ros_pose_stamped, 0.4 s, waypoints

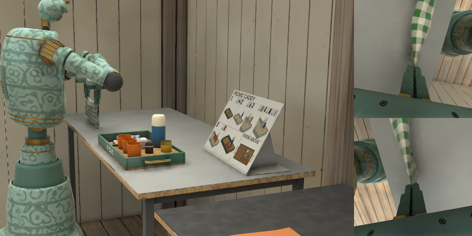R 300 -89 152, -3 13 -99, 100 0 -3, 2. L 303 151 152, -4 -14 -99, -100 2 4, 2. Base. Camera -321 -2605 556, 39 90 -19, 92 -39 0
right_pose: {position: {x: 0.2997, y: -0.0886, z: 0.1518}, orientation: {x: -0.706, y: -0.706, z: -0.035, w: 0.053}}
right_gripper: {position: 0.0020}
left_pose: {position: {x: 0.3026, y: 0.1511, z: 0.1517}, orientation: {x: 0.698, y: -0.712, z: 0.034, w: 0.063}}
left_gripper: {position: 0.0019}
base: {forward: 0.0000, left: 0.0000, turn_left: 0.000}

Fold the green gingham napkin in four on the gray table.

right_pose: {position: {x: 0.3111, y: -0.0893, z: 0.1371}, orientation: {x: -0.707, y: -0.704, z: -0.018, w: 0.070}}
right_gripper: {position: 0.0005}
left_pose: {position: {x: 0.3137, y: 0.1512, z: 0.1377}, orientation: {x: 0.697, y: -0.713, z: 0.017, w: 0.079}}
left_gripper: {position: 0.0003}
